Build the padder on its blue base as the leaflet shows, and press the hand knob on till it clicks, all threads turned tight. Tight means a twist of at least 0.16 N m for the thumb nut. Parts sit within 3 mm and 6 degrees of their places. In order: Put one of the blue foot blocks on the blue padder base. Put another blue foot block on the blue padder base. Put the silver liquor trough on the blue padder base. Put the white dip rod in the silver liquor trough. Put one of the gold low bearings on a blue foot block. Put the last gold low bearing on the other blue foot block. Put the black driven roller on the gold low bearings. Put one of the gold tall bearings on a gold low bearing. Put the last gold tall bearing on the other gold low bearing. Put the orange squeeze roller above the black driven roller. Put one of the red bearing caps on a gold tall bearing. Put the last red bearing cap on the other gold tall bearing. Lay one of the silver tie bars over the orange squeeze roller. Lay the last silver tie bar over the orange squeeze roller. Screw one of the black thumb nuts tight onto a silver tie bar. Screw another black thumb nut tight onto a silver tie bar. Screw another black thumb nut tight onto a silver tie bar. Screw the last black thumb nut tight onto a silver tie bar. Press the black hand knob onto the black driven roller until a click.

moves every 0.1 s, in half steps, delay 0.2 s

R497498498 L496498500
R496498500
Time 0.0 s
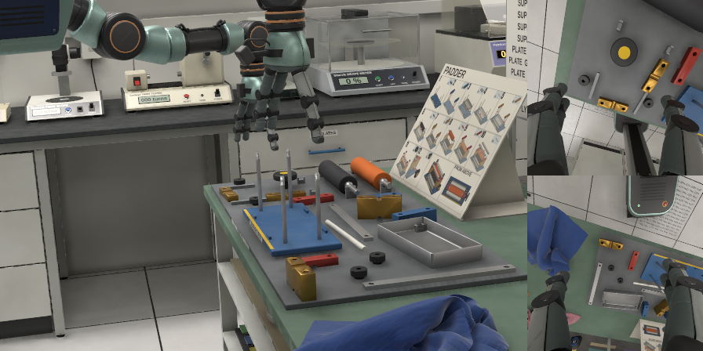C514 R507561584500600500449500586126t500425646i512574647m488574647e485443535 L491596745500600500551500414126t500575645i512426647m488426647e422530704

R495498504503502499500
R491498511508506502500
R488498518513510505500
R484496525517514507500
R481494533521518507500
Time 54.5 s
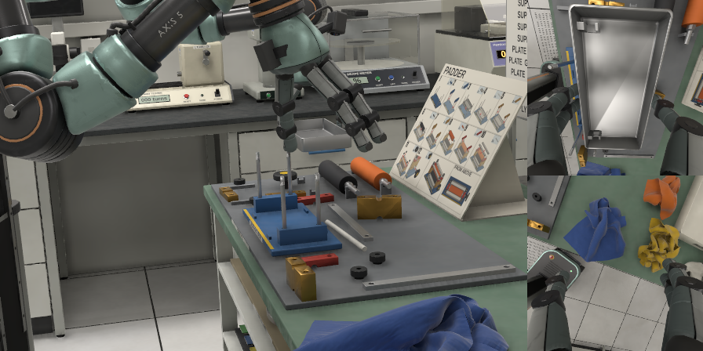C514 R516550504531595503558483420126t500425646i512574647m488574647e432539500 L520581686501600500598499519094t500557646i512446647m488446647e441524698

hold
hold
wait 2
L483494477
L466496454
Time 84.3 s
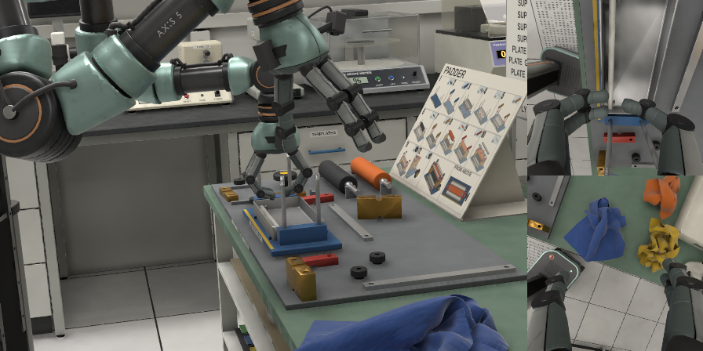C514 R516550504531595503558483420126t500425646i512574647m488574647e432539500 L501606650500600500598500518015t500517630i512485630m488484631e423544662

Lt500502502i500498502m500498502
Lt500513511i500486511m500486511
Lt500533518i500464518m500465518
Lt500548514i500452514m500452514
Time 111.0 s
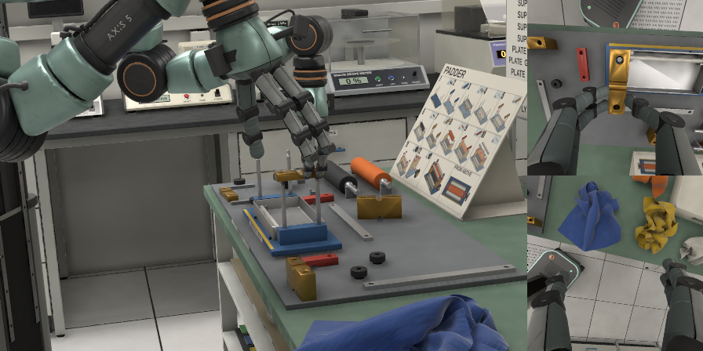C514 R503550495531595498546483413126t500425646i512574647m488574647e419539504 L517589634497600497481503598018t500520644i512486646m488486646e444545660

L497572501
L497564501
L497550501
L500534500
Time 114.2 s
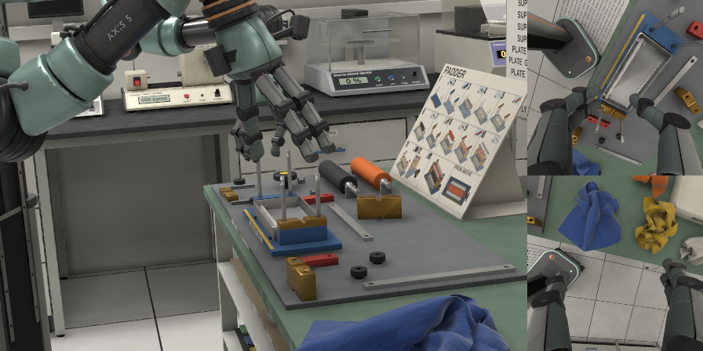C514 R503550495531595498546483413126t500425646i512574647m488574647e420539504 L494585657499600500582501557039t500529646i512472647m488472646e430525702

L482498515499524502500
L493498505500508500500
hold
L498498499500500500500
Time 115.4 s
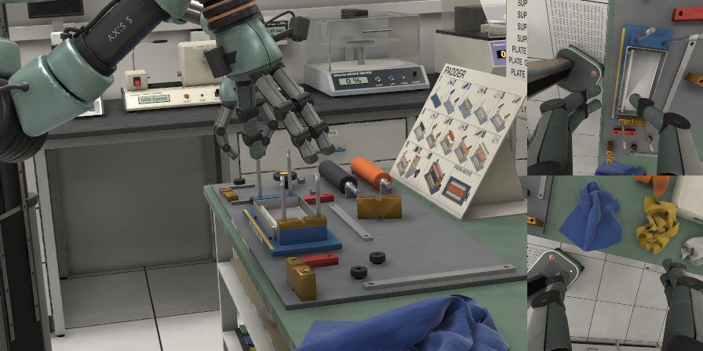C514 R503551497531595499546484412126t500425646i512574647m488574647e419539507 L487585665500600500597500526039t500529646i512472647m488472646e432506721

B474553500
B472557500
L498498499 B471559500
B472558500
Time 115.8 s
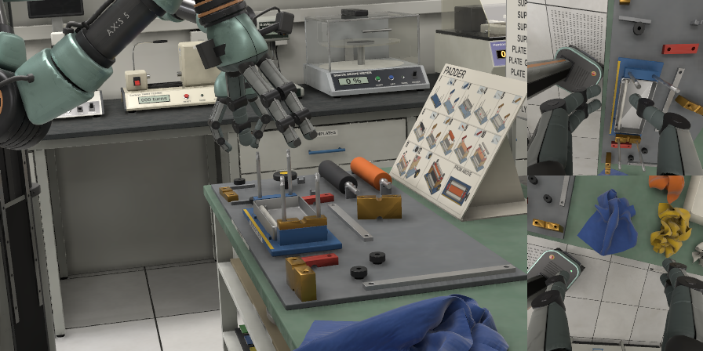C514 R499550519531595498546483413126t500425646i512574647m488574647e415539528 L483585687500600500597500526039t500529646i512472647m488472646e429505742

B474554500
B477549500
B480542500
B485532500
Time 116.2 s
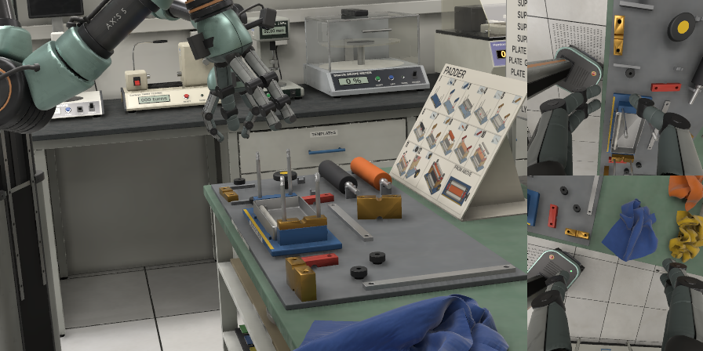C514 R494550547531595498546483413126t500425646i512574647m488574647e411539555 L478585714500600499597500526039t500529646i512472647m488472646e424506769

B490521500
B495510500
hold
hold
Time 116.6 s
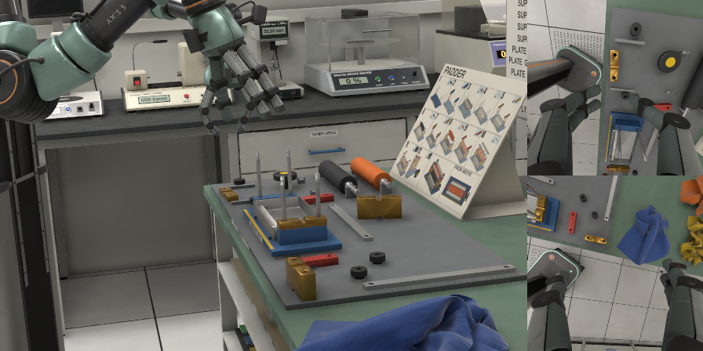C514 R491549563532595498546483413126t500425646i512574647m488574647e408539570 L475585731500600499597500526039t500529646i512472647m488472646e421506784

hold
hold
hold
hold
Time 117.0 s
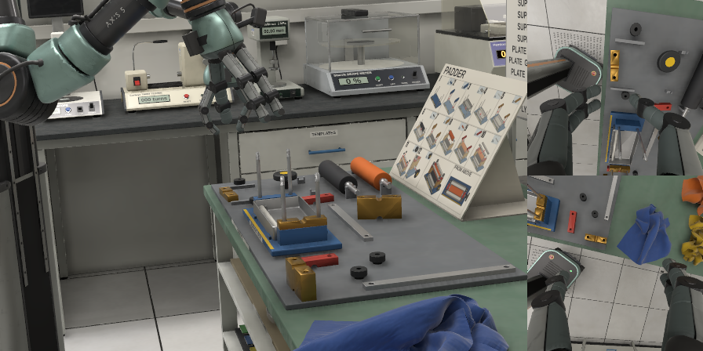C514 R491550562531595498546483413126t500425646i512574647m488574647e408539571 L475585730500600500597500526039t500529646i512472647m488472646e421506785

hold
hold
hold
hold
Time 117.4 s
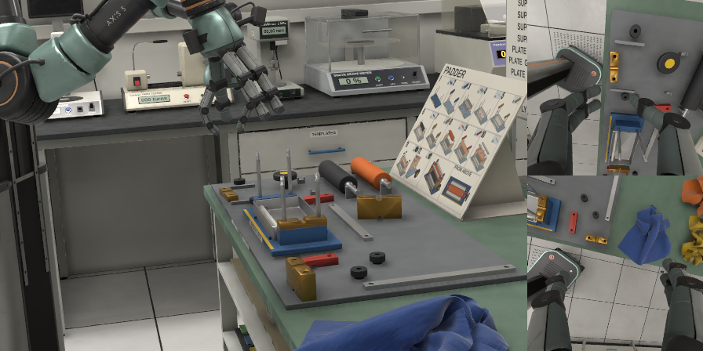C514 R491550563531595498546483413126t500425646i512574647m488574647e408539571 L475585731500600500597500526039t500529646i512472647m488472646e421506785

L497528501
L495558502
L494584499500498500500
L495598497
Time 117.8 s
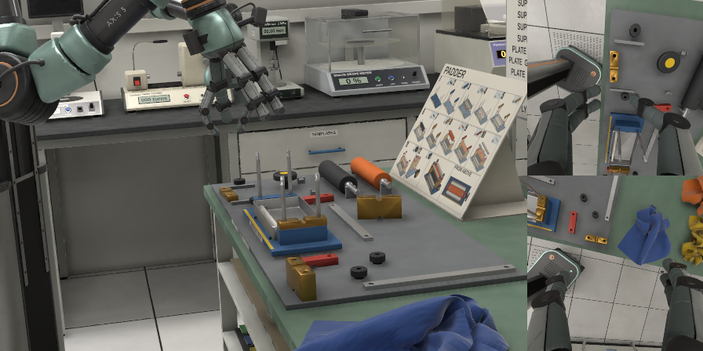C514 R492550563531595498546483413126t500425646i512574647m488574647e408539571 L476587731500600500597500525039t500529646i512472647m488472646e419509783

L496606495501498498500
L495600497
L497582498
L497560501
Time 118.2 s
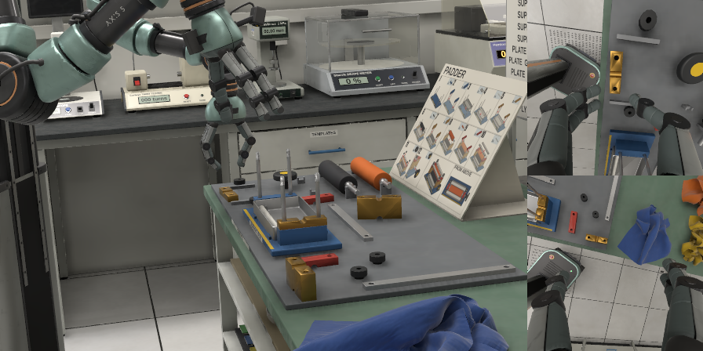C514 R491550563531595498546483413126t500425646i512574647m488574647e408539571 L475608730500600500596501527039t500529646i512472647m488472646e407527764

L497536501
L497518501
L497506501
hold
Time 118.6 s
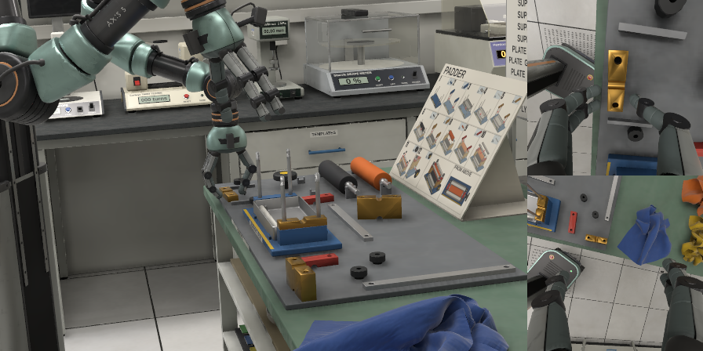C514 R491550563531595498546483413126t500425646i512574647m488574647e408539571 L474621730500600500596500527039t500529646i512472647m488472646e405533755

hold
Lt500495500i500504500m500504500
R497498501 L500498500i500505500m500505500
Lt500494500
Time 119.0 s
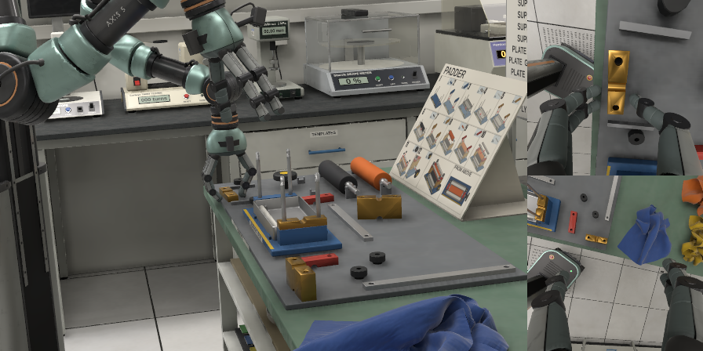C514 R491550563531595498546483413126t500425646i512574647m488574647e408539571 L474622730500600500596500527039t500529646i512472647m488472646e405533754

L498500499t500494500i500505500m500505500
L498500499t500494500i500505500m500505500
Lt500494500i500505500
Lt500494499i500505500m500505500
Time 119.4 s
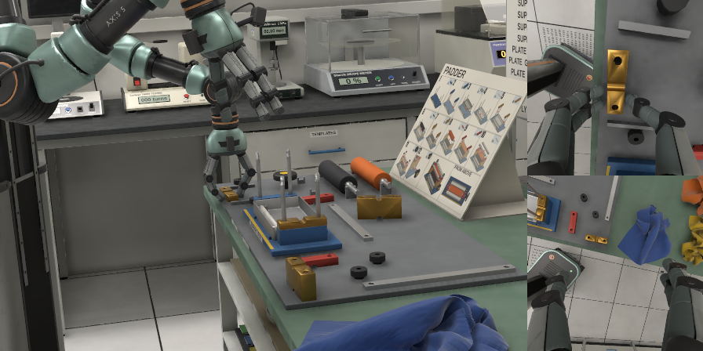C514 R491550563531595498546483413126t500425646i512574647m488574647e408539571 L475622730500600500596500527027t500523646i512478646m488478646e405533754

Lt500494499i500505500m500505500
Lt500498499i500501500m500501500
Lt500488495i500508497m500508497
Lt500477489i500516493m500515493
Lt500470485i500521491m500521491
L497494501
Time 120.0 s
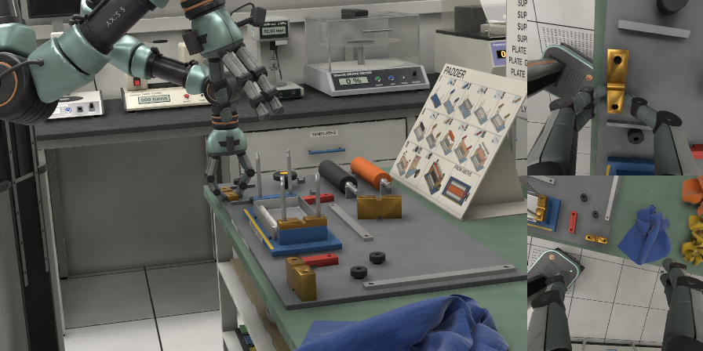C514 R491550563531595498546483413126t500425646i512574647m488574647e407539571 L475622730500600500596500527020t500519646i512482647m488482647e405533754

L497472501t500472486
L498444499500498500500t500473486i500521491
L503422495500494500500
L509412489500486500500
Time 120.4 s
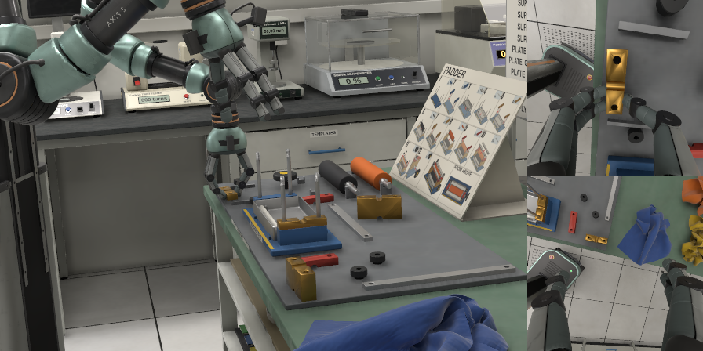C514 R491550563531595498546483413126t500425646i512574647m488574647e408539571 L475620730500600500596500527018t500517645i512482646m488483646e405533755

L520416472500464500500
L532428456500442500500
L540434445500432500500
L542432441500426500500
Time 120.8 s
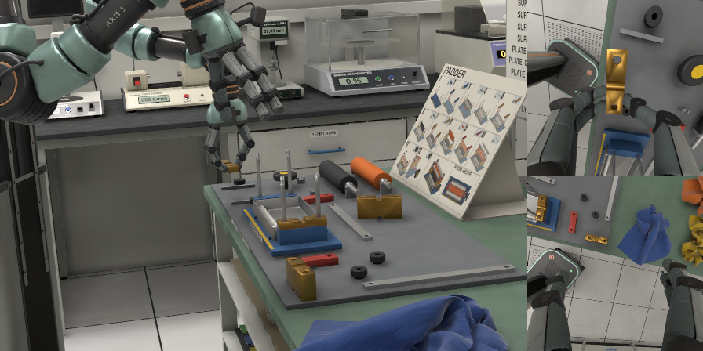C514 R491550563531595498546483413126t500425646i512574647m488574647e408539571 L477604727500600500592500540018t500517645i512482646m488483646e407529762

L542432441500426500500
L544434442500424500500
L543454444499426502500
L540474445499426502500
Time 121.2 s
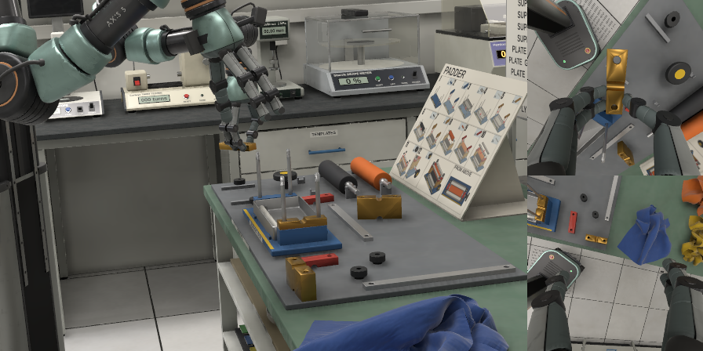C514 R491550563531595498546483413126t500425646i512574647m488574647e408539571 L486590715501600500560500580018t500517645i512482646m488483646e414538750

L540488445502426501500
L538494448502432501500
L530500459500448500500
L519506474500464500500
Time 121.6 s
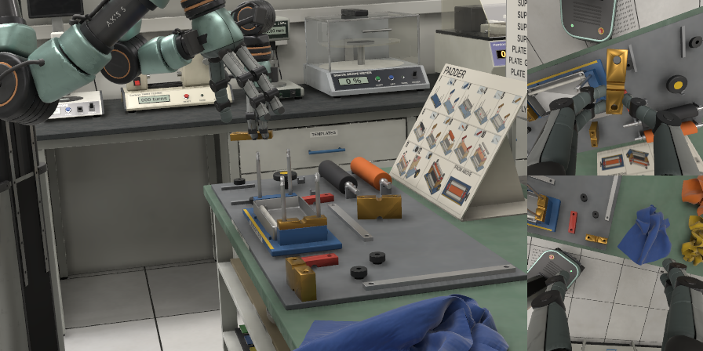C514 R491550563531595498546483413126t500425646i512574647m488574647e407539571 L496584702500600500503500600018t500517645i512482646m488483646e425546725

L509504489501480498500
L502500497
hold
hold
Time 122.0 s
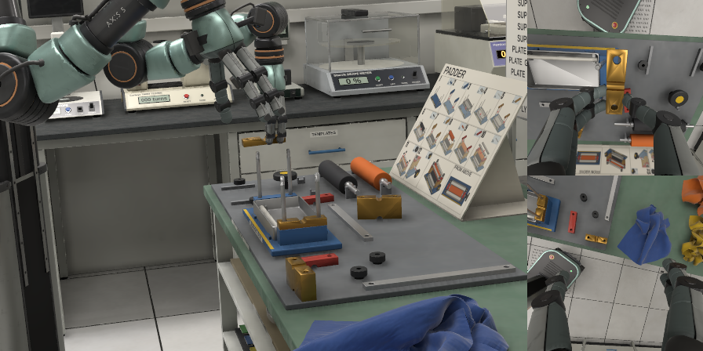C514 R491550562531595498546483413126t500425646i512574647m488574647e407539571 L500585697500600501480499598018t500517645i512482646m488483646e427546719

hold
hold
hold
L506498490496500503500
L515500477495500504500
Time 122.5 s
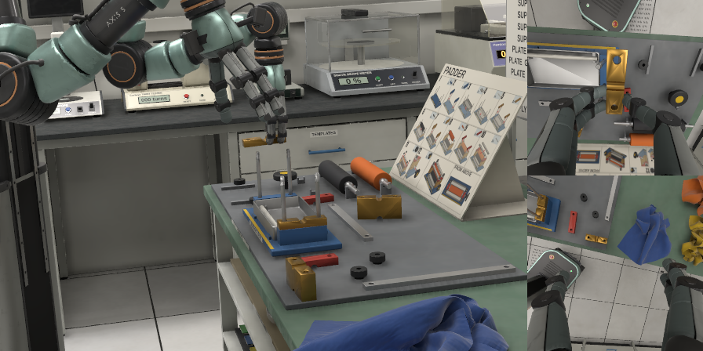C514 R491550562531595498546483413126t500425646i512574647m488574647e407539571 L500585697500600501480499598018t500517645i512482646m488483646e426546719

L520502472497500505500
L518502476498500503500
L511502485
L502504497
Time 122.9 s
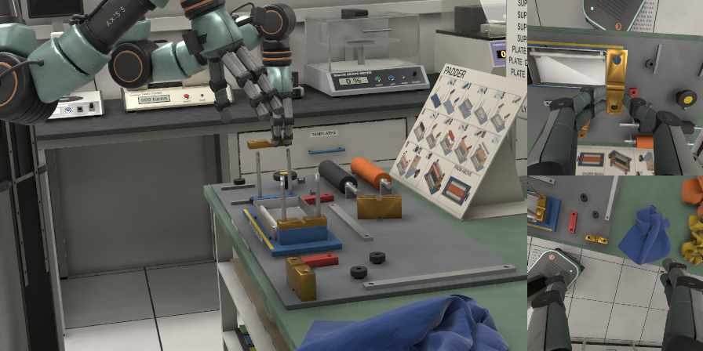C514 R491550563531595498546483413126t500425646i512574647m488574647e407539571 L504586692497600499480501598018t500517645i512482646m488483646e430546715

L499506502
L496508503
L496508503
L499508502
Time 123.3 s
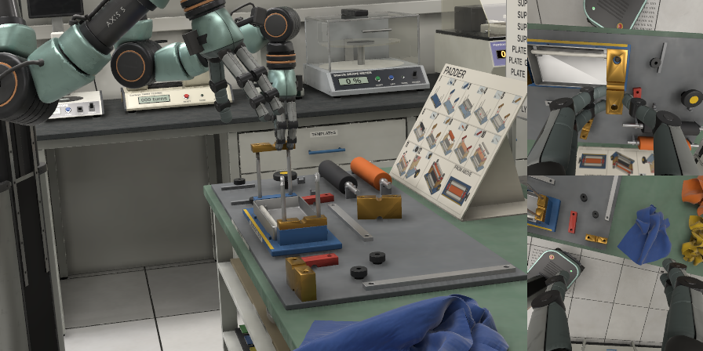C514 R491550563531595498546483413126t500425646i512574647m488574647e407539571 L505587691497600498480501598018t500517645i512482646m488483646e432546713

hold
hold
L497498501
hold
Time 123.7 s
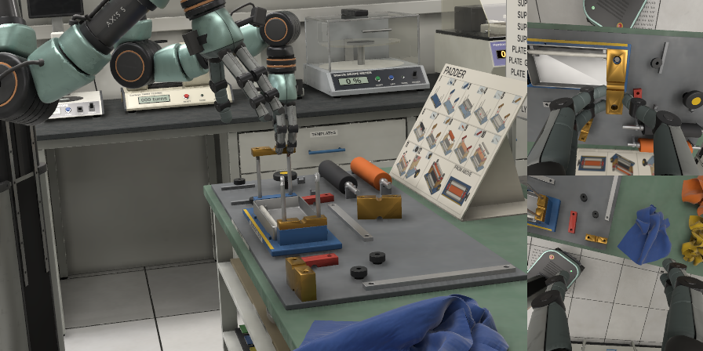C514 R491550562531595498546483413126t500425646i512574647m488574647e407539571 L505589691497600498480501598018t500517645i512482646m488483646e431546713

L497502501
L497522501
L497548501
L497568501t500474487i500522490
L497576501
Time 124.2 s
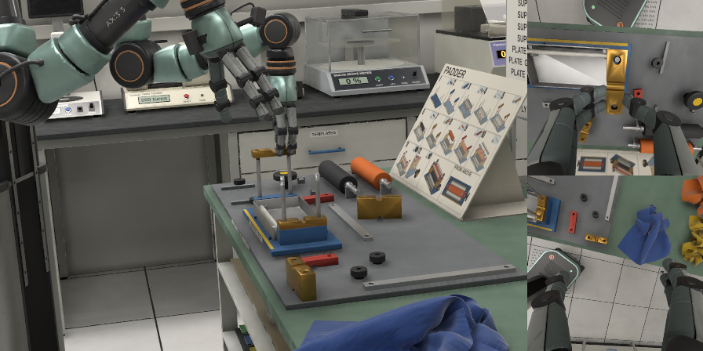C514 R491550563531595498546483413126t500425646i512574647m488574647e407539571 L505591691497600498480501598018t500517645i512482646m488483646e431546714

L497564501
L497550501
L497532501
L497520501
